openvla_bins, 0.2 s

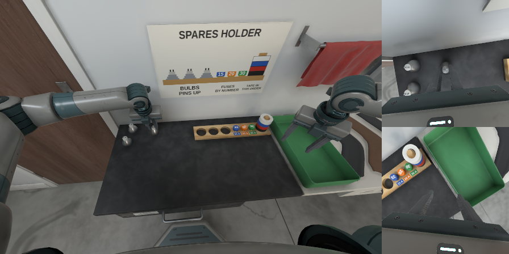R 408 63 567, 9 55 83, 80 46 -39, 78. L -193 -1 751, -2 42 91, 100 -7 5, 22. Base. Head -4 50. Camera 1422, 0 -64 -77

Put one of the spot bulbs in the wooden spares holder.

128 128 128 128 128 128 154 128 126 126 128 129 129 38 128 128 128 128 128
